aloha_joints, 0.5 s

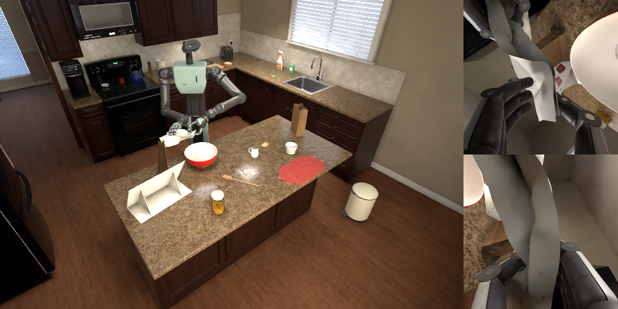R joints 16 7 -50 94 60 -20 15, 678 -99 1151, 98 -19 -1, -4 -25 97, 1, tips 0 -20 143, 23 -3 145, 0 -1 146, -23 -4 145. L joints 53 45 -64 100 -20 -12 28, 701 61 1187, 67 -65 -36, 25 65 -72, 25, tips 0 22 145, 23 -20 147, 0 -21 147, -23 -20 146. Torso joints 926. Base. Camera 2543 367 2303, -81 1 -59, 1 100 0
[0.931, 0.793, -1.111, 1.738, -0.357, -0.217, 0.495, 0.20, 0.000, 0.022, 0.145, 0.023, -0.020, 0.147, 0.000, -0.021, 0.147, -0.023, -0.020, 0.146, 0.285, 0.121, -0.867, 1.641, 1.049, -0.345, 0.262, 0.01, 0.000, -0.020, 0.143, 0.023, -0.003, 0.145, 0.000, -0.001, 0.146, -0.023, -0.004, 0.145, 0.926, 0.000, 0.000, 0.000]

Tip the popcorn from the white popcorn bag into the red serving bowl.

[0.938, 0.819, -1.097, 1.735, -0.378, -0.187, 0.509, 0.21, 0.000, 0.023, 0.145, 0.023, -0.022, 0.147, 0.000, -0.022, 0.147, -0.023, -0.021, 0.146, 0.285, 0.121, -0.868, 1.640, 1.050, -0.343, 0.262, 0.00, 0.000, -0.012, 0.140, 0.023, -0.008, 0.143, 0.000, -0.009, 0.143, -0.023, -0.007, 0.143, 0.927, 0.000, 0.000, 0.000]
